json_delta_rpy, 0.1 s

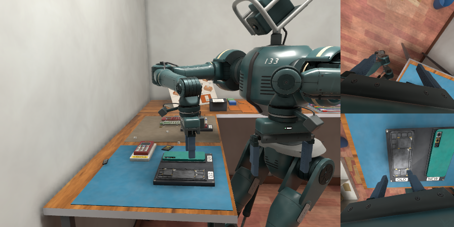R 416 2 109, -1 0 -100, -42 -91 0, 54. L 360 299 149, 0 0 -100, 90 -43 0, 110. Base. Camera 857 669 429, -47 -85 -23, -87 49 -4

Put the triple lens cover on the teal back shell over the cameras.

{"base": {"forward": 6.2, "left": 8.9, "turn_left": 1.3}}
